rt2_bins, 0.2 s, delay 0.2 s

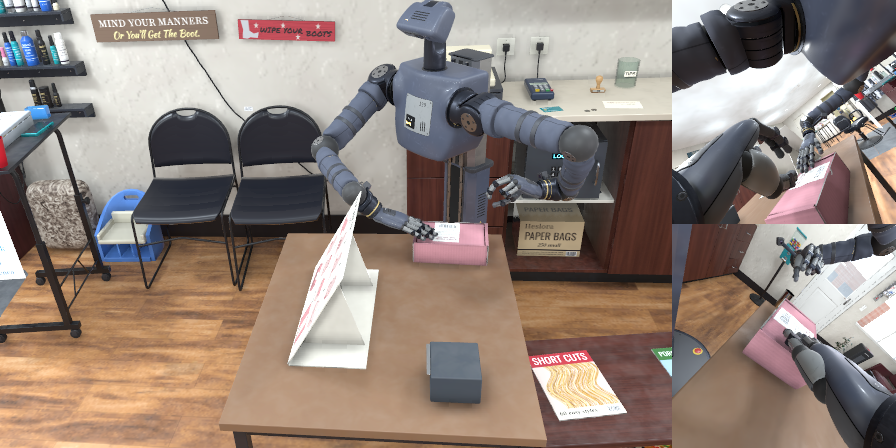R 342 184 836, -13 14 -98, -70 68 19, 30, tips 56 104 74, 26 144 97, 5 154 101, -17 144 98, -40 123 85. L 88 311 949, 75 -40 -53, -47 25 -85, 25, tips 15 -26 124, 24 -67 125, 7 -67 125, -10 -41 65, -22 -39 59. Base. Camera 1363 1427 1828, -46 -73 -49, -82 56 -6

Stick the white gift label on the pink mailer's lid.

0 128 128 128 128 128 128 184 128 128 128 128 128 128 127 128 129 128 128 128 128 128 128 124 132 130 128 128 128 187 128 128 128 128 128 128 128 128 128 128 128 128 128 128 128 128 128 128
